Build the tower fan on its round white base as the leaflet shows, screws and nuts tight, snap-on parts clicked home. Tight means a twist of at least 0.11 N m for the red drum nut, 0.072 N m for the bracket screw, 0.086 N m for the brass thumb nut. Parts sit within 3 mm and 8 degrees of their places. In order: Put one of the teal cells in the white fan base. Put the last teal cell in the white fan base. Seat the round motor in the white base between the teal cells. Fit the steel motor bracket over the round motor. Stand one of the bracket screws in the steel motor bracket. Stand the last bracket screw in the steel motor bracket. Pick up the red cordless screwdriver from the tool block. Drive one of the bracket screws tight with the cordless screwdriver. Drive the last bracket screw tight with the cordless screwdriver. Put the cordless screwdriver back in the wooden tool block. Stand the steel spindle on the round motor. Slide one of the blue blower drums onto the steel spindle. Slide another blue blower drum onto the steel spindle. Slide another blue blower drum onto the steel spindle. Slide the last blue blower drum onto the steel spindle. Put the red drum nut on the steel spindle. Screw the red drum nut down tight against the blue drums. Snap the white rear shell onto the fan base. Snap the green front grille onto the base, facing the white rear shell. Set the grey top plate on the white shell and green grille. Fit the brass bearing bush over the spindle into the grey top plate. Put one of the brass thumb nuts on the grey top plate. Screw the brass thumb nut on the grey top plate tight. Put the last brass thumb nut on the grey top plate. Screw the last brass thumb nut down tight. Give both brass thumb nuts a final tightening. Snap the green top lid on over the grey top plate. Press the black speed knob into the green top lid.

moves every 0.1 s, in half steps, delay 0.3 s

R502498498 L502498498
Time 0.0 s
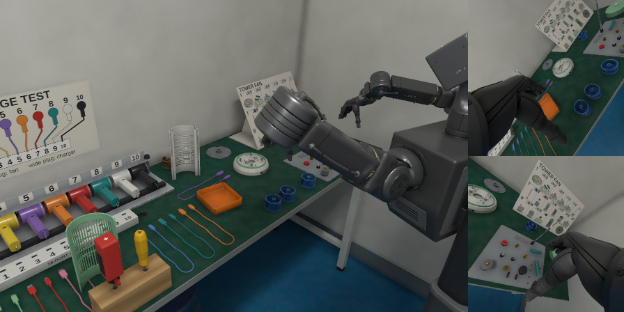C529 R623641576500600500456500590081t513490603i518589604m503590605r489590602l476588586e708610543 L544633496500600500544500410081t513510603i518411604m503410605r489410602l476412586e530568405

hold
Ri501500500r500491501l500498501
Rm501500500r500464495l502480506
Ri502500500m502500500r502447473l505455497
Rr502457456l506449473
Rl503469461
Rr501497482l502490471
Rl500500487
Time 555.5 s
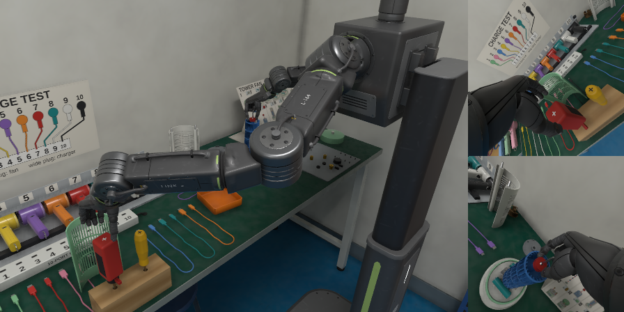C529 R528642584499600500417499556004t503528604i523551606m505538558r491534552l482533547e623594588 L436635405494600493566499424061t513497604i518424605m504424606r490424602l477425592e525580390

Rt512510497i496490497
hold
Rt506507498i500493498
Rt503498500i499501500
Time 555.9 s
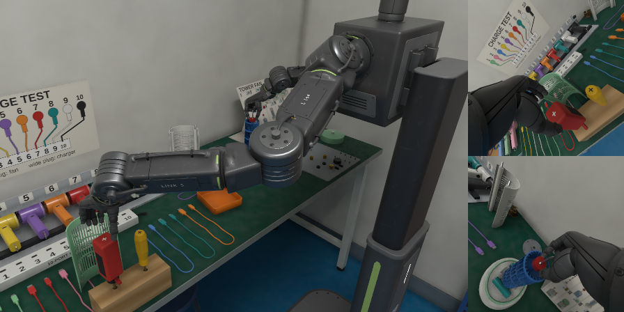C529 R528642585499600500417499556008t506526604i516554606m505538558r491534552l482533547e623594588 L436635405494600493566499424061t513497604i518424605m504424606r490424602l477425592e525580390

Rt503492500i498507500
hold
Rt503496500
Rt500498500i500502500
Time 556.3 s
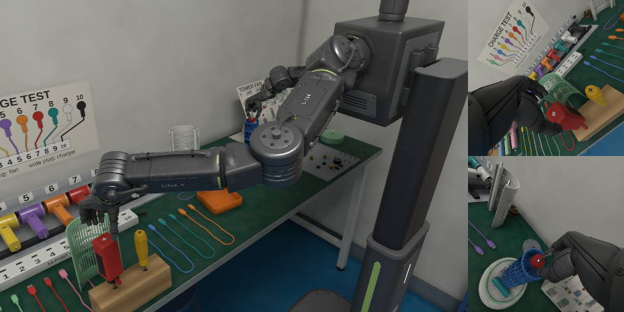C529 R528642585499600500417499556007t511526604i513553605m505538558r491534552l482533547e623594588 L436635405494600493566499424061t513497604i518424605m504424606r490424602l477425592e525580390

Ri501501500
Rt500501500i500499500
Rt499500500i500501500m500500501r500500501
Rm500500502r500500502l500500501
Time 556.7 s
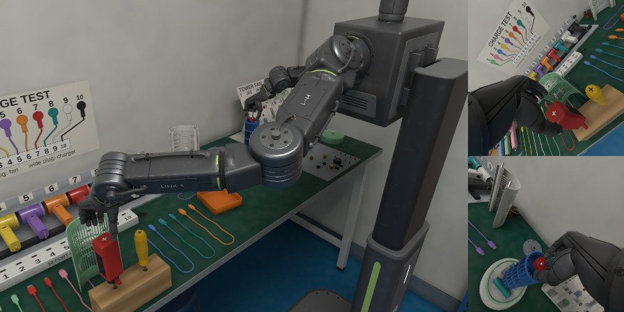C529 R528642584499600500417499556017t514519604i512559605m505538558r491534552l482533547e623594588 L436635405494600493566499424061t513497604i518424605m504424606r490424602l477425592e525580390

Ri500501500m500498504
Rt499503500i500495500r500499503l501499503
Rt499504500m500499502
Ri500494500
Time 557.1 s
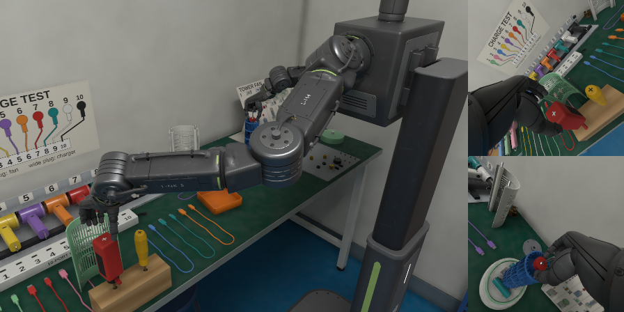C529 R528642584499600500417499556018t513519604i512560605m505538559r491534553l482533547e623594588 L436635405494600493566499424061t513497604i518424605m504424606r490424602l477425592e525580390

Rt500503500i500494500
Rt500501500i500497499
Rt501506499i501493498m500500499r500500499l500501499
Rt501511497i502490496m500500497r500500497l500500498
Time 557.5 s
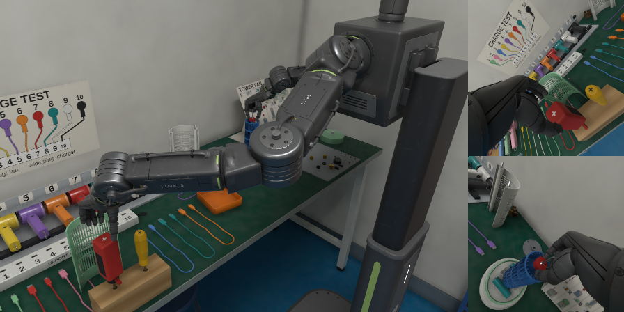C529 R528642584499600500417499556012t512521604i512556606m505536562r492533556l482532550e623594588 L436635405494600493566499424061t513497604i518424605m504424606r490424602l477425592e525580390

Rt501512497i502489497
Rt501513497i502488497m500500497l501500498
Rt501512497m500500497r500500498l501501498
Rr500500498
Rm500500497r500500498l500500498
hold
